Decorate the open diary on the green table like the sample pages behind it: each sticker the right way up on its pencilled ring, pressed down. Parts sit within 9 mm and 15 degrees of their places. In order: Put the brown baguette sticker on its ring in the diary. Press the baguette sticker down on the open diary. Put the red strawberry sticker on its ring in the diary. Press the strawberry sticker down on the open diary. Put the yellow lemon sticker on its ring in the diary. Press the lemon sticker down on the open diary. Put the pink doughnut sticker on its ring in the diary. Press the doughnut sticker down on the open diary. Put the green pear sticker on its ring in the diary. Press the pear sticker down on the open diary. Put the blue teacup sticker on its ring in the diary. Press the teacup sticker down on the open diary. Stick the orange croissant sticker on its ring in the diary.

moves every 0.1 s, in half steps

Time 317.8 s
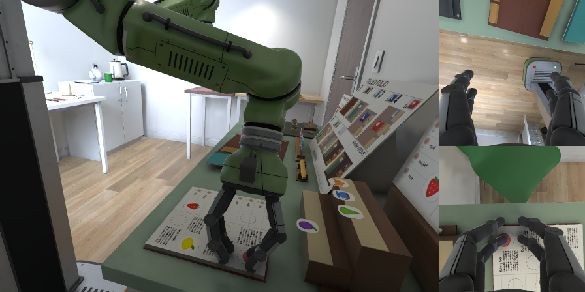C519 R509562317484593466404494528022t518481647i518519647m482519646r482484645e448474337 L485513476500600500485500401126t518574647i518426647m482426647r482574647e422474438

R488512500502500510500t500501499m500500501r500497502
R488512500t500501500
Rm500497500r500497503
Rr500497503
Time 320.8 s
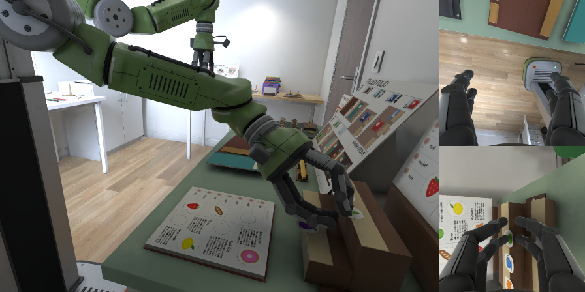C519 R544548325562553442445582516011t518486646i518513647m482513647r482487647e435486344 L485513476500600500485500401126t518574647i518426647m482426647r482574647e422474438

R502494498t500504500i500495500m500495500r500505500
R502494498t500504500i500495500m500494500r500506500
R500492498t500504501i500495500m500499500r500505500
R500492498t500504501i500496500r500502500
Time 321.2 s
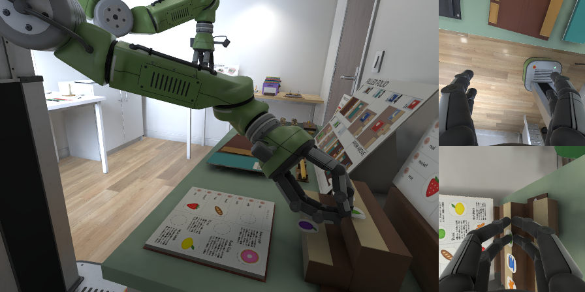C519 R545547325562553442445582516000t518492647i518507647m482508647r482492647e436486344 L485513476500600500485500401126t518574647i518426647m482426647r482574647e422474438

R500492498t500501499i500498499m500496498r500503498
R498490498t500503497i500493496m500490496r500508496
R496484498502500502500t500507496i500488494m500486494r500512494
R494476500502500506500t500505497i500492496m500490496r500509496
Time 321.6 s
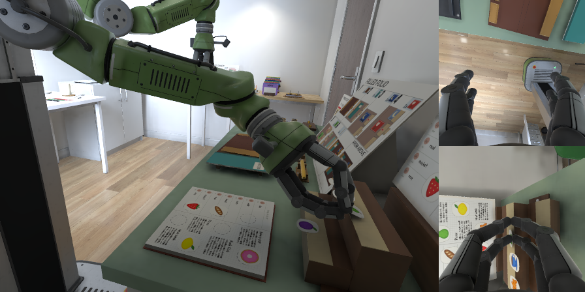C519 R545545324562554443444581516000t518493646i518505646m482506646r482494646e435486343 L485513476500600500485500401126t518574647i518426647m482426647r482574647e422474438

R480478503502500512500t500502499i500496498m500495498r500505498
R460486510505500516500
R438496512507500520500
R425502515507500522500r500506498
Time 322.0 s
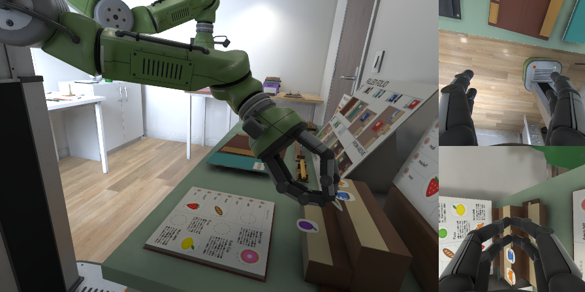C519 R537542326556562445435574519000t518492646i518505646m482506646r482493647e429485342 L485513476500600500485500401126t518574647i518426647m482426647r482574647e422474438

R417510515507500522500i500497499r500505498
R413520515507500520500t500502499
R412528513505502520500
R416534513505502522500
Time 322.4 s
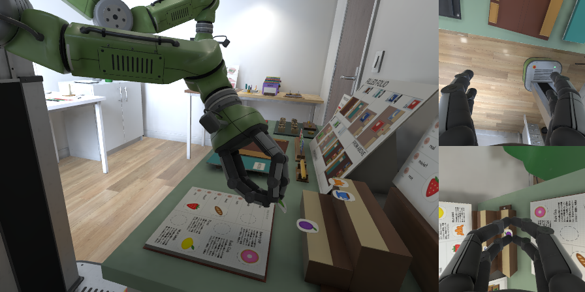C519 R519546330545573448425562522000t518492646i518505646m482506646r482493647e417486340 L485513476500600500485500401126t518574647i518426647m482426647r482574647e422474438

R424538511507500522500
R434540509507500522500
R448538506505502522500
R460532506507502522500
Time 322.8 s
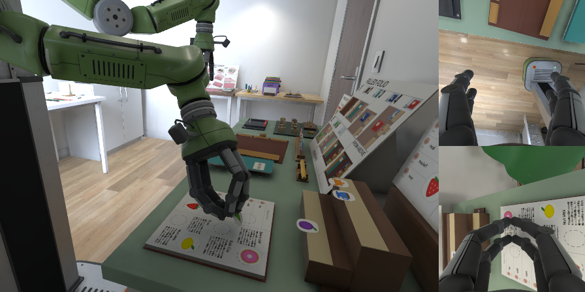C519 R504555332533581451416549525000t518492646i518505646m482506646r482493647e412486339 L485513476500600500485500401126t518574647i518426647m482426647r482574647e422474438

R476524503507500522500
R488518500507500522500
R494510500505500516500m500496498
hold
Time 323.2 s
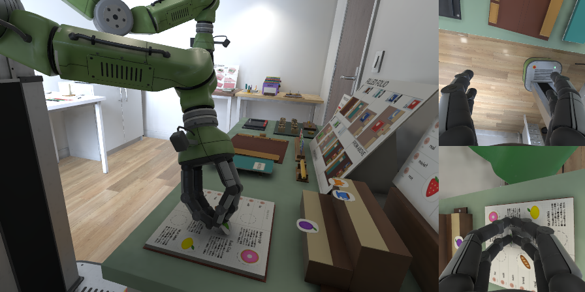C519 R501559333521587455410535526000t518492646i518505646m482507646r482493647e416486340 L485513476500600500485500401126t518574647i518426647m482426647r482574647e422474438

Rm500495498
hold
Rt500503499i500496498m500494498r500506498
hold
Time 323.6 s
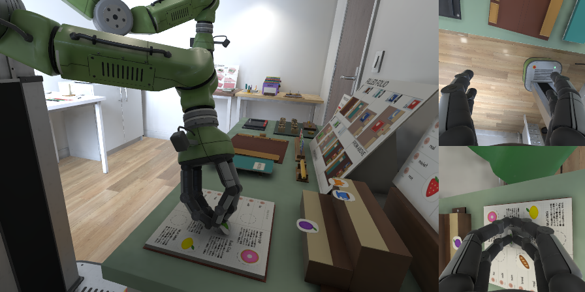C519 R500559333520587455410534526000t518492646i518505646m482507647r482493647e416486340 L485513476500600500485500401126t518574647i518426647m482426647r482574647e422474438

hold
R498506500505500516500r500505498
R496512500509500532500t500499500i500501500m500499499r500501499
R498514498511500538500t500493500i500508500m500506499r500493499
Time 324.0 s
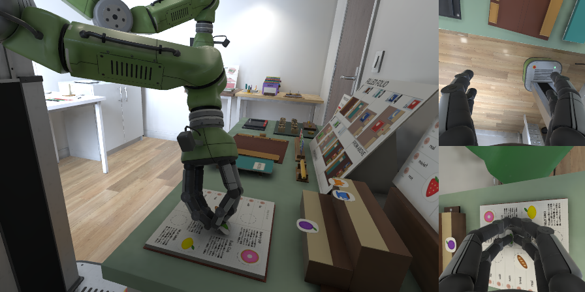C519 R500560333510590458407524527000t518492646i518506646m482509648r482493647e421484341 L485513476500600500485500401126t518574647i518426647m482426647r482574647e422474438

R498518498512500540500t500490501i500512501m500508499r500490500
R498516498511502538500m500506498r500490500
R500508498509500532500r500494500e574468505 Le500502500
R496508500507500524500i500503500m500507501r500495501
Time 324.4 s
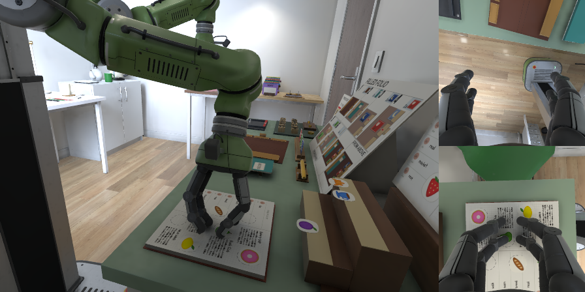C519 R500562333486593465404496528018t518483647i518517647m482516646r482485645e437478342 L485513476500600500485500401126t518574647i518426647m482426647r482574647e422474438

R492510500505500514500m500504501r500495502
Rm500501501
Rr500492505
Rm500499500r500491505
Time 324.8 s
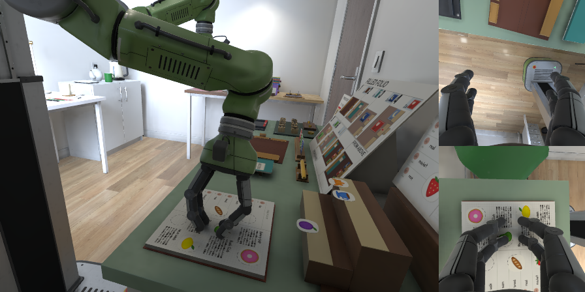C519 R500563334481593467404490528020t518482647i518518647m482519647r482486644e441477342 L485513476500600500485500401126t518574647i518426647m482426647r482574647e422474438

R492510498m500499500r500491505
R492510498r500490505
Rr500489505
R492508498498500500500t500503500i500497500m500497500r500495504
R494496500496500488500t500504498i500495498m500496498r500499501
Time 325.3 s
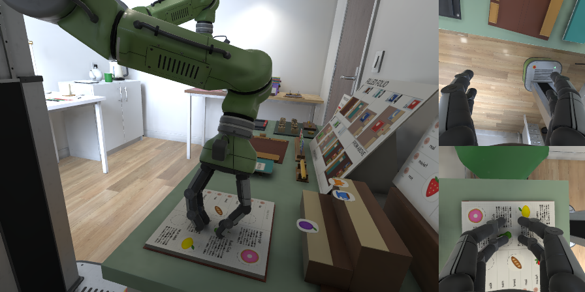C519 R500562334482593467404491528019t518483647i518518647m482518647r482486645e440477342 L485513476500600500485500401126t518574647i518426647m482426647r482574647e422474438

R498480502491500474500t500511496i500486495m500486495r500510497
R514460505489500464500t500516493i500478490m500478490r500520491
R532448509489500462500r500519491
R553448512489500462500t500493503i500509504m500508504r500492504
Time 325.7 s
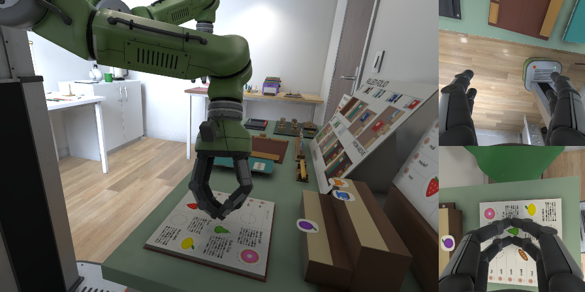C519 R504555335503592461405515528000t518493643i518505642m482506642r482494643e429479342 L485513476500600500485500401126t518574647i518426647m482426647r482574647e422474438

R571454515489500462500
R581462515489500462500t500493503
R584472511489500464500
R588482509489500462500
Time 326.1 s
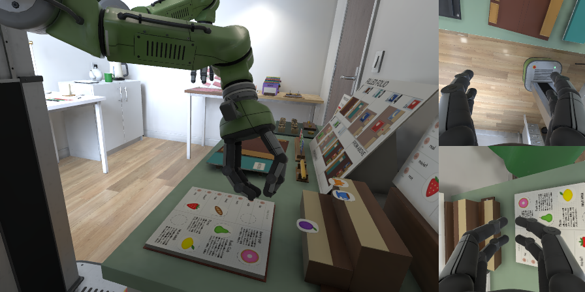C519 R521547338527584453413542526012t518486646i518514646m482514646r482486647e432480345 L485513476500600500485500401126t518574647i518426647m482426647r482574647e422474438

R586488505489500462500
R578498499489498462500
R570506495491498462500
R556512494491498462500
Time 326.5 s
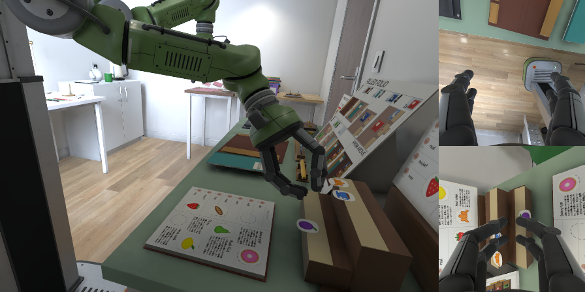C519 R540546338548569446428566521013t518486647i518514646m482514646r482486647e439481348 L485513476500600500485500401126t518574647i518426647m482426647r482574647e422474438

R542514492491498462500
R526512493491498470500
R514508495495500480500
R506504496498500490500
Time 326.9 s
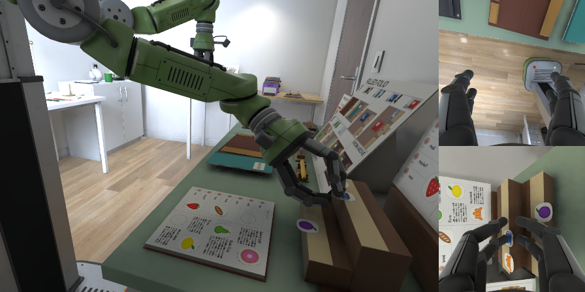C519 R548548337562554443444581516013t518486647i518514646m482514646r482486647e442483350 L485513476500600500485500401126t518574647i518426647m482426647r482574647e422474438

hold
hold
R496500498
Rt500503500i500498500m500498500r500503500
R498498498t500505500i500496500m500496500r500505500
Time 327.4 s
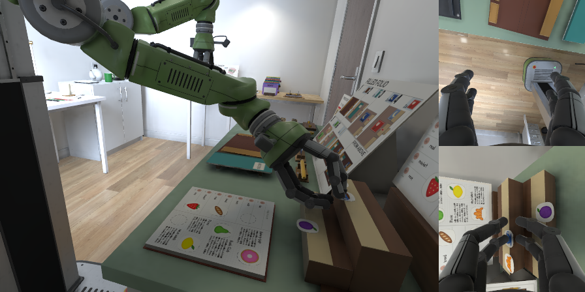C519 R548548337562553443445582516011t518487647i518514646m482513646r482487647e442483350 L485513476500600500485500401126t518574647i518426647m482426647r482574647e422474438

R500496498t500505500i500496500m500496500r500505500
R500494498t500505500i500496500m500496500r500506500
R500494498t500505500i500496500m500496500r500506500
R500492498t500505500i500496500m500501500
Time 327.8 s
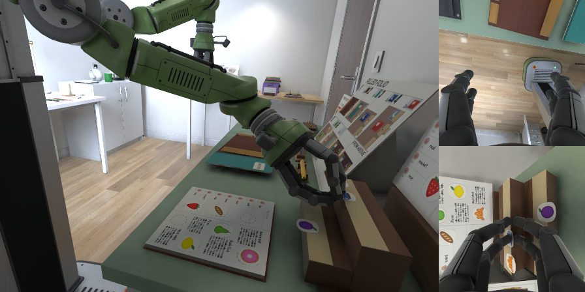C519 R548547336562553443445582516000t518494647i518509646m482510647r482493647e442483350 L485513476500600500485500401126t518574647i518426647m482426647r482574647e422474438

R500492498i500495500m500501500r500501499
R498490498t500501500i500499500m500498500r500503499
R498486498t500504498i500494498m500492498r500507497
R496480500502500502500t500503498i500495498m500493498
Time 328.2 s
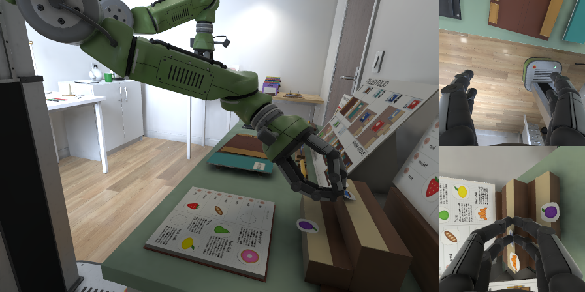C519 R549545336562554443444582516000t518495647i518508647m482509647r482495647e441483349 L485513476500600500485500401126t518574647i518426647m482426647r482574647e422474438

R490478500502500508500t500504498i500495498m500494498r500507498
R472480505505500516500r500506498
R450490508507500522500
R430504511507500524500i500495498
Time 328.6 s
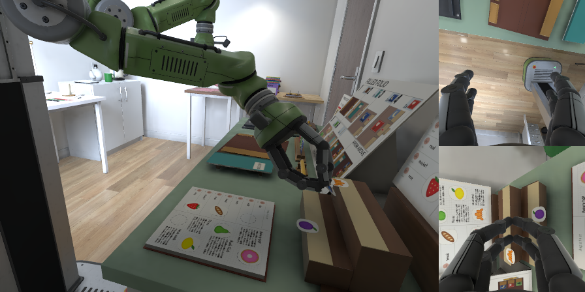C519 R541542338555563445435573519000t518495647i518508647m482508647r482495647e437483348 L485513476500600500485500401126t518574647i518426647m482426647r482574647e422474438

R416516511507500524500
R414528509507502524500
R416538507507502526500
R426542505507502526500
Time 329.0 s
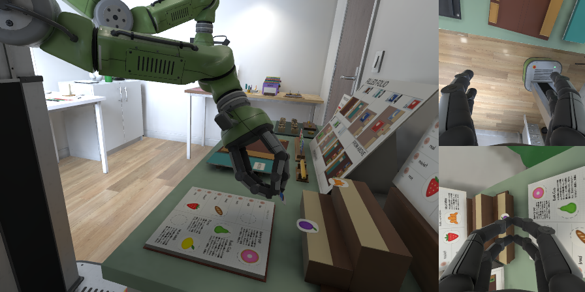C519 R523549340542575449422559523000t518495647i518508647m482508647r482495647e427485346 L485513476500600500485500401126t518574647i518426647m482426647r482574647e422474438

R438544504507500526500
R456540504507500526500m500494498
R468536501507502526500i500496498
R482524501507502524500
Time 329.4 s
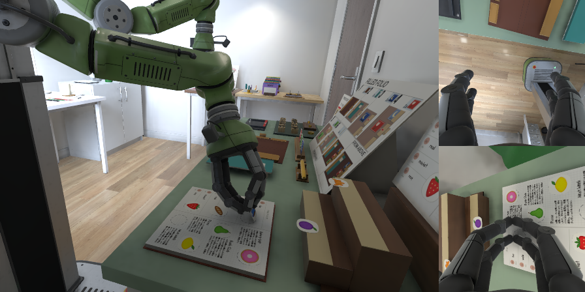C519 R514558341527584453413542526000t518495647i518508647m482508647r482495647e426485345 L485513476500600500485500401126t518574647i518426647m482426647r482574647e422474438

R492516498507500522500
R496506498507500514500t500503499
hold
Rt500503498
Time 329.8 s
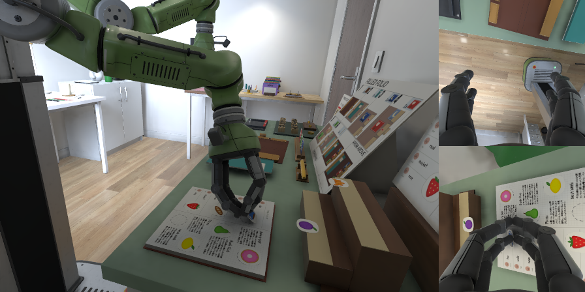C519 R513559341520587455410534527000t518495647i518508647m482509647r482495647e430483345 L485513476500600500485500401126t518574647i518426647m482426647r482574647e422474438

hold
R498500500
hold
hold
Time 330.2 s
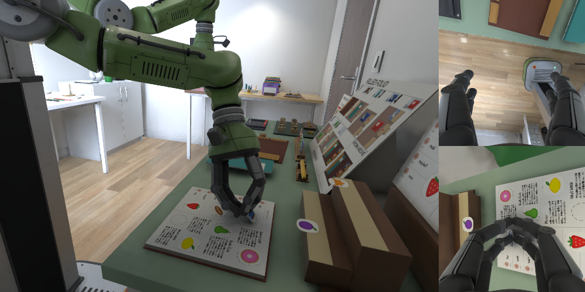C519 R513559342520587455410534527000t518495646i518508646m482509647r482495647e430483345 L485513476500600500485500401126t518574647i518426647m482426647r482574647e422474438

R498500498500500504500t500502499
R498506498505500516500t500500499i500498499m500496498r500504498
R496512498509500530500t500494500i500504500m500501499r500496499
R496516498509500538500t500488500i500510500m500506499r500489500
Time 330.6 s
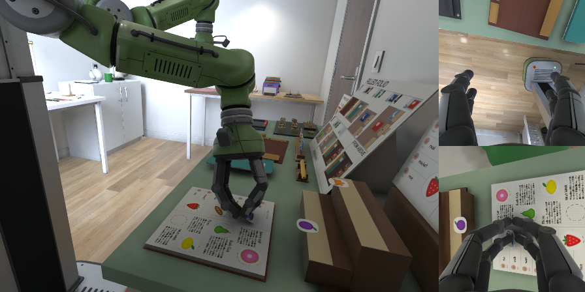C519 R512561342507591459406520528002t518491646i518509646m482513648r482492647e436481346 L485513476500600500485500401126t518574647i518426647m482426647r482574647e422474438

R500516498511500538500t500488501i500511501m500506499r500489500
R502510500511500536500r500490500
R498508500509500532500t500497500i500504500m500507500r500495500
R494510500507500524500m500507501
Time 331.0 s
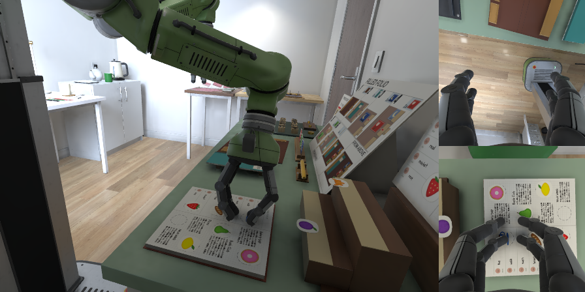C519 R513562342484593466404494528021t518481647i518518647m482517646r482485644e453473348 L485513476500600500485500401126t518574647i518426647m482426647r482574647e422474438

R490512498505500514500t500501500i500500499m500506501r500496502e530494501
Rm500501501r500494503
Rm500498500
Rr500494504
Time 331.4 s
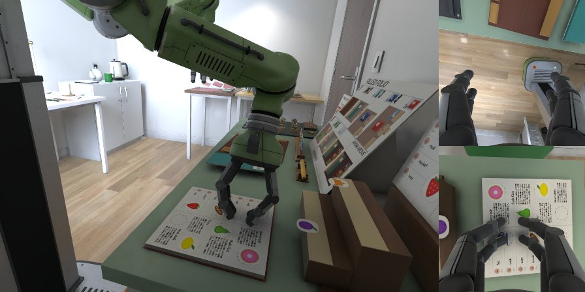C519 R513562342481593467405491528020t518482647i518518646m482519647r482484644e456472347 L485513476500600500485500401126t518574647i518426647m482426647r482574647e422474438

Ri500500501r500494505
Rr500493505
R490512498r500492505
R490510498498500500500t500503500i500497500m500497500r500497503
R490500500494500488500t500504499i500495498m500495499r500501501
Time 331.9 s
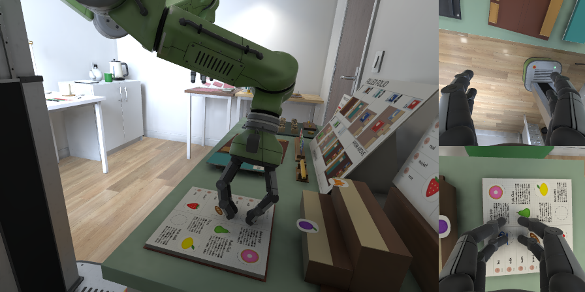C519 R513562342483593467404493529017t518484647i518517647m482517646r482485646e455472347 L485513476500600500485500401126t518574647i518426647m482426647r482574647e422474438

R492486502491500474500t500511496i500484494m500485495r500513496
R502466508489498466500t500517492i500475488m500475489r500524489
R518450511489500462500i500479490m500479490
R537448517489500462500t500493504i500510505m500508504r500491504
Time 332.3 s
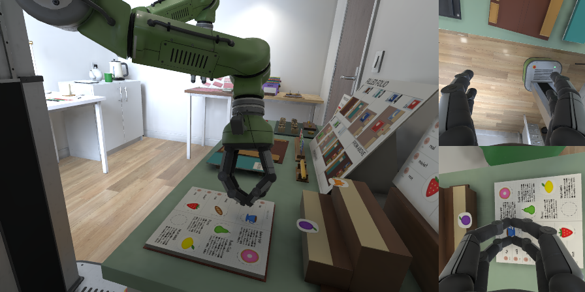C519 R516555344506591460406518528000t518493643i518504642m482505643r482494643e441478347 L485513476500600500485500401126t518574647i518426647m482426647r482574647e422474438

R555454520489500462500t500492504i500511505m500510504
R565462521489500462500t500493503r500491503
R569470521489500462500
R573478517489498462500m500501500r500499500
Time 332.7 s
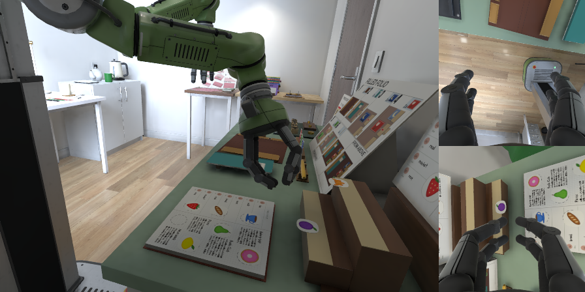C519 R531547348530583452415546525013t518485647i518514647m482515646r482485646e441478351 L485513476500600500485500401126t518574647i518426647m482426647r482574647e422474438

R572486511489498462500
R566496505489500462500
R558504502491500462500
R546510496491498462500
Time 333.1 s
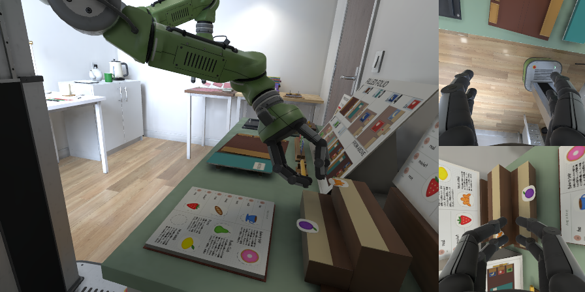C519 R546546350550567446430569521014t518485647i518515647m482514646r482486646e447478355 L485513476500600500485500401126t518574647i518426647m482426647r482574647e422474438

R536512495491498462500
R522512493491500470500
R512506496495498480500
R504504498498498490500
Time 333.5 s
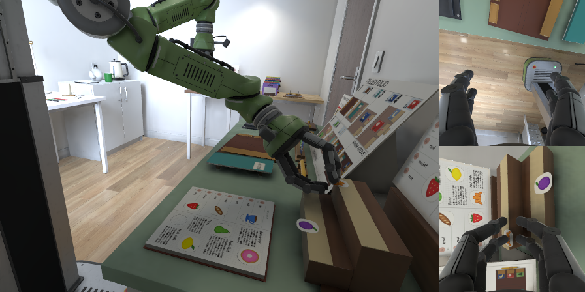C519 R551548349562554443444581516014t518485647i518515647m482514646r482486646e449479357 L485513476500600500485500401126t518574647i518426647m482426647r482574647e422474438

hold
hold
hold
hold
R498496496t500503500i500497500m500498500r500502500
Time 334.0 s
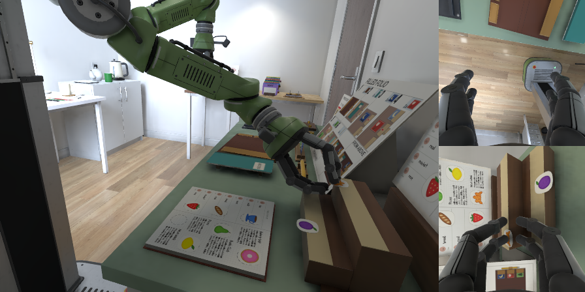C519 R551548349562553443445582516014t518485647i518515647m482514646r482486646e449479357 L485513476500600500485500401126t518574647i518426647m482426647r482574647e422474438

R500492496t500505500i500495500m500496500r500504500
R502492496t500505500i500495500r500505500
R502492498t500505500i500495500m500496500r500505500
R500492498t500505500i500495500m500501500r500505500
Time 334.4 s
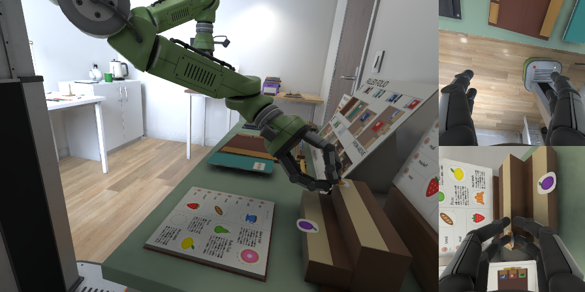C519 R552547348562553443445582516002t518492647i518509647m482510646r482491647e449479357 L485513476500600500485500401126t518574647i518426647m482426647r482574647e422474438

R498492498t500505500i500495500m500501500r500505500
R498490498t500501500i500499500m500499500r500501500
R498488498t500504498i500493497m500492498r500506498
R496482498500500504500t500508496i500488494m500487495r500510495
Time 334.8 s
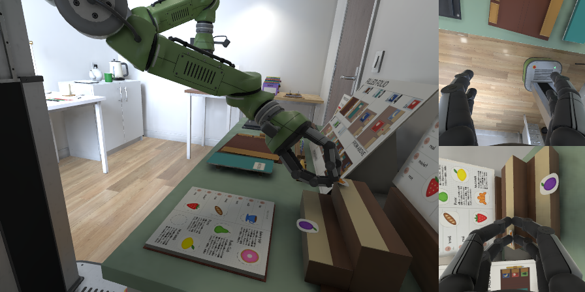C519 R552545348562554443444581516000t518494647i518507647m482509646r482494646e448480356 L485513476500600500485500401126t518574647i518426647m482426647r482574647e422474438

R490476500502500508500t500510495i500486493m500486494r500513494
R468480503504500512500t500504499i500495498m500496499r500504499
R446488506505500514500t500503499r500503499
R424494503505500516500m500497499
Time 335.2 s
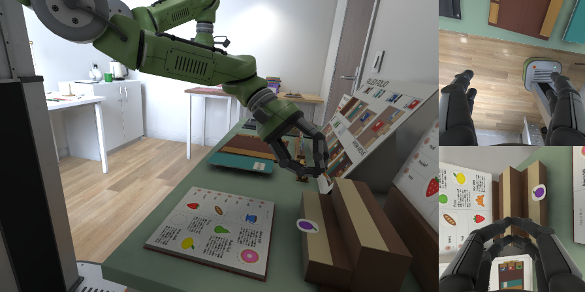C519 R544542350557561445437575518000t518494647i518506647m482508646r482494646e442482354 L485513476500600500485500401126t518574647i518426647m482426647r482574647e422474438

R410498498505502516500t500503498i500495498
R402504492505502516500r500504498
R399508488505502516500i500496498
R401512482503500516500
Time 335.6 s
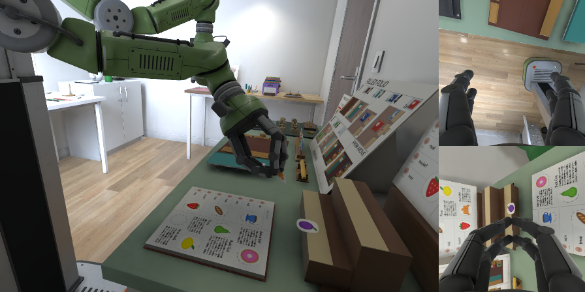C519 R523543348549569447428567521000t518494646i518507646m482508646r482494646e426487348 L485513476500600500485500401126t518574647i518426647m482426647r482574647e422474438

R403514478503500516500t500503499
R403520476505502518500
R403522474505502518500
R405526474505502516500
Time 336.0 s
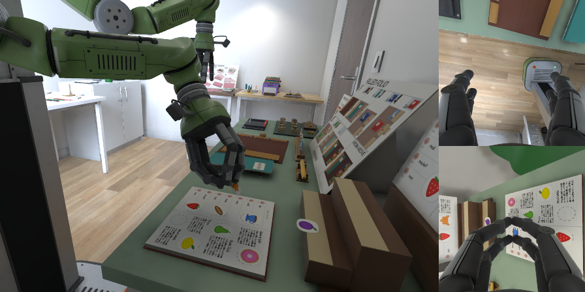C519 R502547343540577450421557523000t518494646i518507646m482508646r482494646e410489341 L485513476500600500485500401126t518574647i518426647m482426647r482574647e422474438

R407530474505502516500t500502498
R417532475503502518500
R431532481503500518500
R445532486505500516500
